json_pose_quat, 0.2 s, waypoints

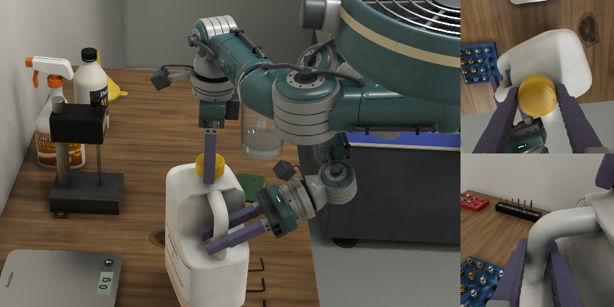R 363 70 1114, 89 26 -38, 29 -96 2, 24. L 370 0 1212, 0 0 -100, -2 -100 0, 46. Camera 384 971 1905, -4 -82 -57, -100 1 6
{"right": {"position": [0.363, 0.070, 1.114], "rotation": [0.074, -0.820, -0.124, -0.554], "gripper": 0.024}, "left": {"position": [0.370, 0.000, 1.212], "rotation": [0.001, -1.000, 0.010, 0.002], "gripper": 0.046}}

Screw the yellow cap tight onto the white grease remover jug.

{"right": {"position": [0.363, 0.071, 1.116], "rotation": [0.071, -0.819, -0.132, -0.554], "gripper": 0.000}, "left": {"position": [0.370, 0.000, 1.211], "rotation": [-0.002, -0.984, 0.177, 0.000], "gripper": 0.037}}
